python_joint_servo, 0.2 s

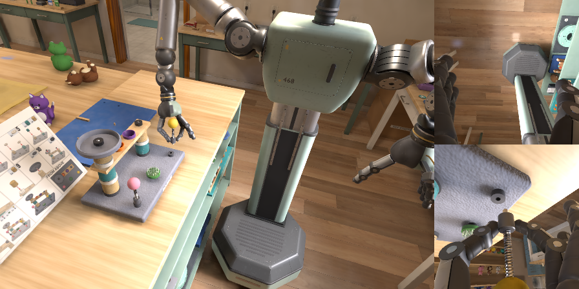R joints 27 126 -94 136 1 8 -36, 224 -438 948, 40 29 -87, -60 80 -1, 16, tips 0 -18 144, 23 78 145, 0 16 146, -23 78 145. L joints 142 48 -127 128 -74 29 -107, 415 251 1150, 0 0 -100, 0 -100 0, 126, tips 0 76 145, 23 -74 147, 0 -74 147, -23 -74 147. Torso joints 804. Base. Camera 980 -34 1611, -75 -22 -63, -33 94 7
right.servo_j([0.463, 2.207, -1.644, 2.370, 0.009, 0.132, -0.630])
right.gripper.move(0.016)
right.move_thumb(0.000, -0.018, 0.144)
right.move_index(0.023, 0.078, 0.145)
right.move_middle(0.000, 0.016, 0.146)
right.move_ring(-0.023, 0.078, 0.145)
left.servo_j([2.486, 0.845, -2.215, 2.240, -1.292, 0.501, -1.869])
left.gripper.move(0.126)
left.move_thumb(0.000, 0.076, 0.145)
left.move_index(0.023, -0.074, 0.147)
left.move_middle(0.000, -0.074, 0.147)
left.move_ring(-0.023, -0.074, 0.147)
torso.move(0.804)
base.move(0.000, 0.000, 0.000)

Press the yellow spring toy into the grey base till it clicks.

right.servo_j([0.450, 2.103, -1.544, 2.325, -0.063, 0.106, -0.630])
right.gripper.move(0.001)
right.move_thumb(0.000, -0.006, 0.140)
right.move_middle(0.000, -0.003, 0.138)
left.servo_j([2.488, 0.847, -2.215, 2.242, -1.293, 0.501, -1.868])
